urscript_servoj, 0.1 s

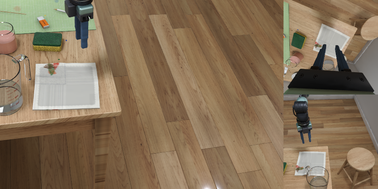R joints -72 35 112 110 -32 -95 -17, 355 -63 935, 0 0 -100, 51 86 0, 31. Torso joints 811. Camera 1019 462 1649, -61 -28 -74, -52 84 11
servoj([-1.2542, 0.6118, 1.9513, 1.9232, -0.5603, -1.6548, -0.2904])
rq_move(156)
set_torso([0.811])

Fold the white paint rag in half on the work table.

servoj([-1.1638, 0.5589, 1.9935, 1.8280, -0.5005, -1.5777, -0.2780])
rq_move(175)
